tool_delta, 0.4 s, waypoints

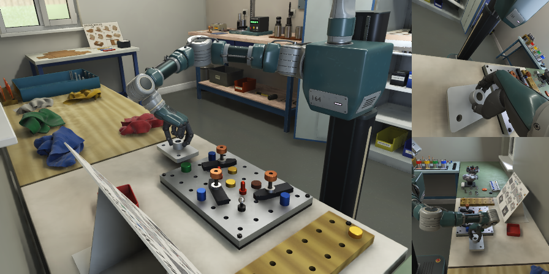R -111 449 961, -1 100 0, 100 1 -6, 30, tips 15 23 124, 24 68 126, 6 68 125, -10 42 56, -22 42 51. Base. Camera 484, -2 41 91, 100 4 0

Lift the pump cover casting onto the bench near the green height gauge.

R499500522500500500485t503531489i498482495m500486495r500500500l501499500 B500500500
